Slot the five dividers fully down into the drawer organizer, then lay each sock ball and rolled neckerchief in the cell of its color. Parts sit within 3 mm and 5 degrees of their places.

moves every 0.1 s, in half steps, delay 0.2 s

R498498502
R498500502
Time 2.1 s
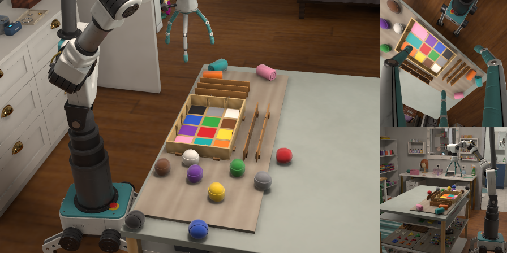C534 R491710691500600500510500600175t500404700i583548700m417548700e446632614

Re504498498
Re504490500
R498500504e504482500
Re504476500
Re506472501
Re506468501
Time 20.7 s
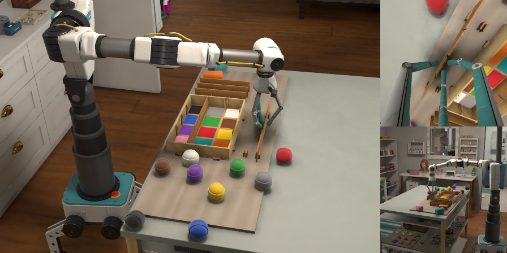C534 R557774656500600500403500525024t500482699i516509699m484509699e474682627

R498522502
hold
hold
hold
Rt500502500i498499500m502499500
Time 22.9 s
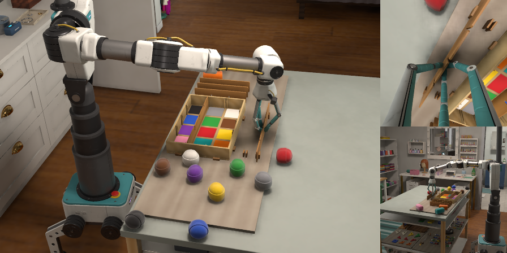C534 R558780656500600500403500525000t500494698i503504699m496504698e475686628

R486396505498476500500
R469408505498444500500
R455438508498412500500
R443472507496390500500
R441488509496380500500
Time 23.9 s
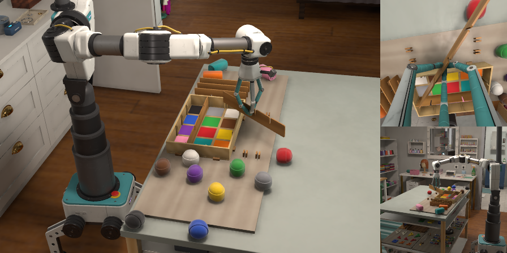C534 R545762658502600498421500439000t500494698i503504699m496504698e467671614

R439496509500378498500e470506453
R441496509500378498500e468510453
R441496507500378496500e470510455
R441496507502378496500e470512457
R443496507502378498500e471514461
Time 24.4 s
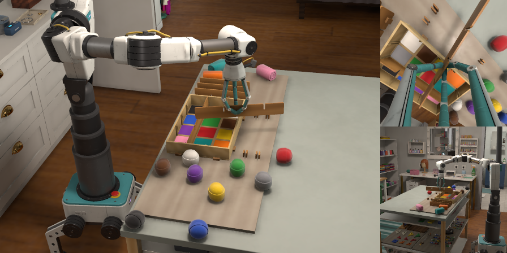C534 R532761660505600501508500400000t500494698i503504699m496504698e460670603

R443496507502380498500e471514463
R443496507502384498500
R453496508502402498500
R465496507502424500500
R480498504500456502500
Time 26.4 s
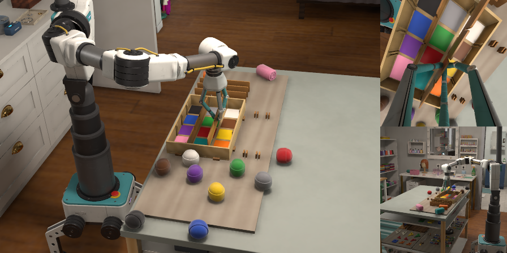C534 R515770661504599510597499475000t500494698i503504699m496504698e452678592

R499518506486500503500e526496528
R497516506490500503500e518494522
R499514506e513498515
R500516504e507510507
R498524504e504514502
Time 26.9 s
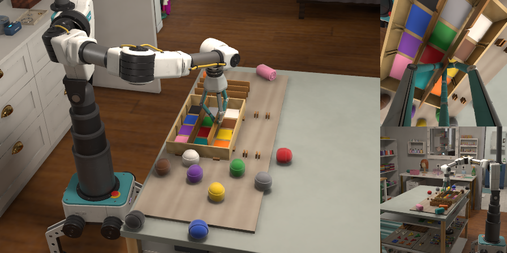C534 R515773662502600502597498475000t500494698i503504699m497504698e456677597

R498528502e502516500
R498526502e502516500
R498518502
R498508502
hold
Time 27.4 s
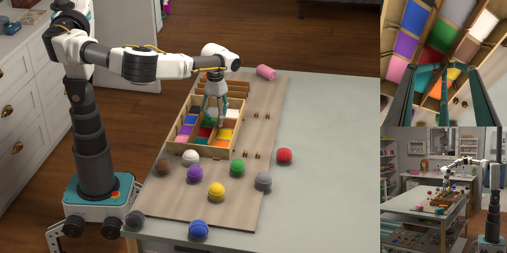C534 R515778662502600501597499475000t500494698i503504699m497504698e457678598

hold
Rt500522490i473483484m526483485
Rt500508497i490494496m509494496
Rt500499500i501500500m499500500
Rt500499500i501501500m499501500
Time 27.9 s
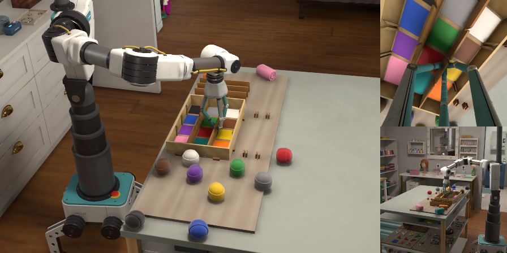C534 R515779662502600501597498475000t500494698i503504699m496504698e457679598

Rt500499500i501501500m499501500
Rt500499500i501500500m499500500
Rt500494500i506502500m495502500
Rt500490500i509503500m492503500
Rt500491501m492503501
Rt500497501i505502500
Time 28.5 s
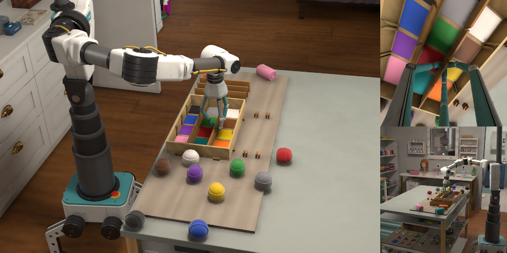C534 R515780662502600501597498475007t500489698i507506699m493506699e457679598

R498494502m497500501
R498478502
R498458504500502500500m499500500
R499428514500508500500
R501408530500522500500
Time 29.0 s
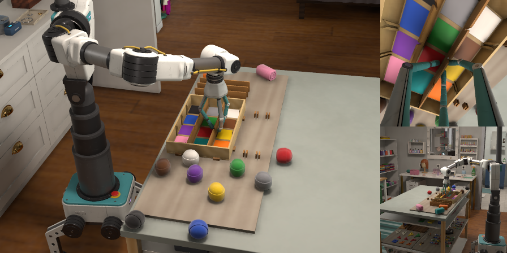C534 R515779662502600501597499475023t500482699i515509699m485509700e457679598

R504420567500548500500
R507446601500574502500e546468568
R509476625498592502500e560478592
R510488635498600502500e561480604
R508496635500602502500
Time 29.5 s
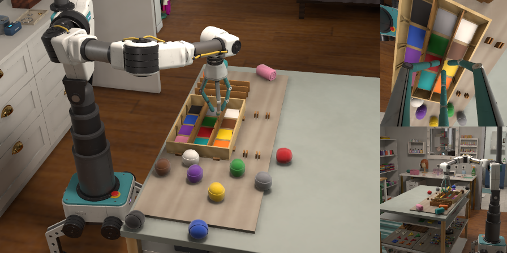C534 R516764671502600501588499453023t500482699i515510699m484509700e460672603

R508496635502602500500
R507500633502602500500
R509502631502600500500
R507508623502594500500
R506516611502584500500e526508597
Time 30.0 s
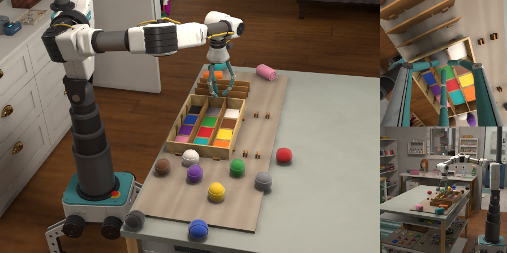C534 R518763696500600499539499408023t500482699i515510699m484509700e472669626

R505528579500562500500
R502536548500538500500
R500528522
R497514508502506498500
hold
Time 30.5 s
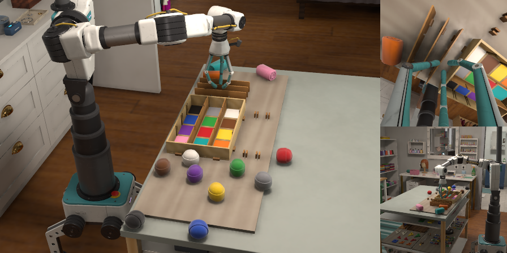C534 R520768720499600499478499403023t500482699i515510699m484509700e478671645

hold
hold
R500510502
R498522502
R498536502498500500500
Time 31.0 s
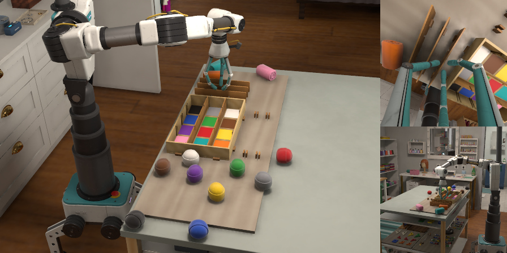C534 R520770721500600501475501403023t500482699i515510699m484509700e478672645

R498542502
R498542502
R498538502
hold
R498510502
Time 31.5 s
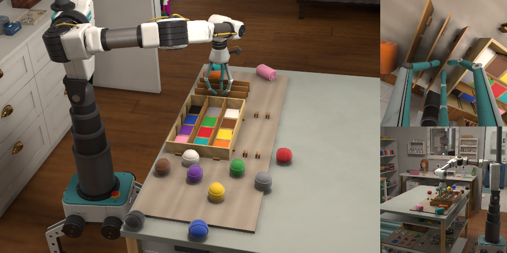C534 R520777721500600500475500403023t500482699i515510699m484509700e479676647

R498502502
hold
hold
hold
Rt500505500i497497500m504498500
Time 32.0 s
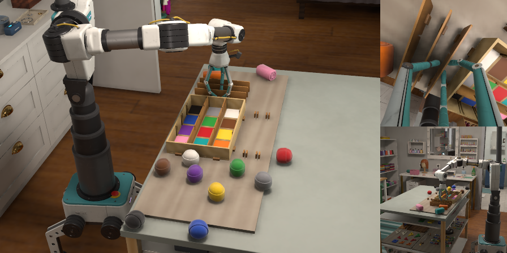C534 R520780721500600500475500403023t500482699i515510699m484509700e479678647

hold
Rt500505500i497498500m504498500
Rt500505500i496498500m504497500
Rt500505500i496498500m504497500
Rt500505500i496498500m504498500
Rt500501500i496498500m501500500
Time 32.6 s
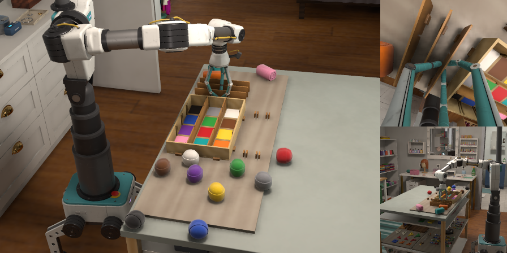C534 R520780721500600500475500403014t500488699i512507699m488507699e479678647

Rt500499500i496497500
Ri496497500
Ri496497500
Rt500502499i499498499m501499499
Rt500513495i486491493m515491493
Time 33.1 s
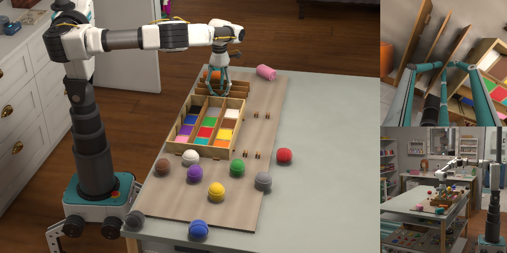C534 R520780721500600500475500403007t500489700i506505700m491506700e479678647

Rt500524489i472483484m529483485
Rt500531485i464478477m535479479
R498488502
R498472502m533479480
R498444500t500528487
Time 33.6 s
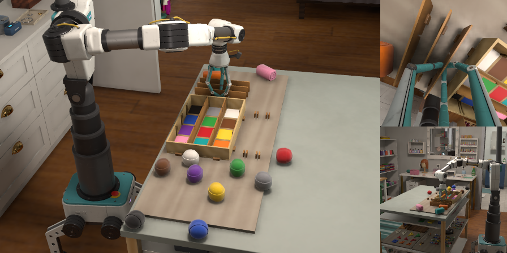C534 R520780721500600500475500403000t500493698i503504699m496504698e479678647

R496412498
R492404477
R485420440502500504500
R476450406501500506500
R474474383501500508500e467482395
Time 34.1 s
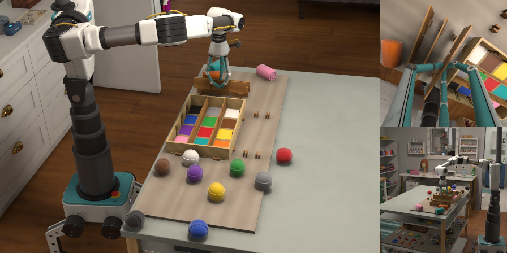C534 R520768720500600500475500403000t500493698i503504698m496504697e478671644

R470488379
R470494379501500506500
R468496379501500506500
R470496377501500508500
R470496377499500508500
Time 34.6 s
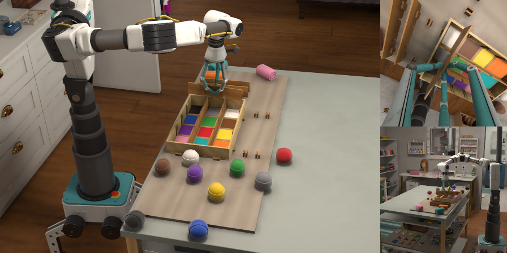C534 R514762694496600502475501403000t500493698i503504698m496504697e470667622

R470496379499500508500e443506413
R470496381499500508500e439504414
R470496381e435504418
R473496393501500506500e440506431
R479496416e452508448
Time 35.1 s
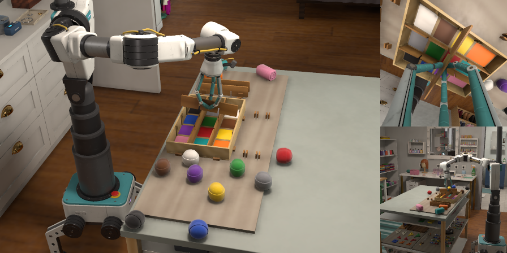C534 R507761667491600503475500403000t500493698i503504698m496504697e458668602

R485496446500500504500
hold
hold
hold
hold
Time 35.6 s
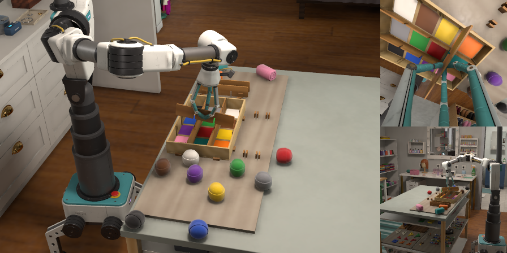C534 R504761652488599503475500403000t500493698i503504698m496504697e449668591

hold
R498504502498498498500
R498510502496498498500
R496522502496498498500
R494528501
R492534501
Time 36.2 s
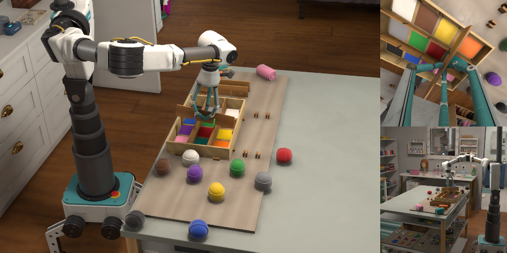C534 R504762652489599502476499403000t500493698i503504698m496504697e449669591

R494532501
R500524502
R506514501500500498500
R504510500499500492500
R498510502497500486500
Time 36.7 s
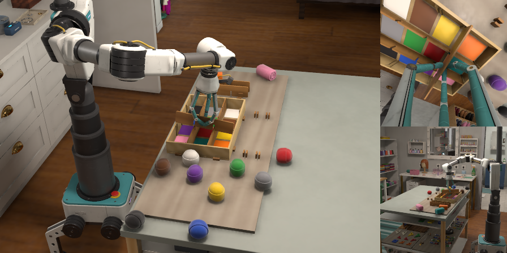C534 R503768652489599501476498403000t500493698i503504698m496504697e450671592

R496514502496500482500
R494514503496500482500
R494514503495500486500
R494512503497500490500
R496518504
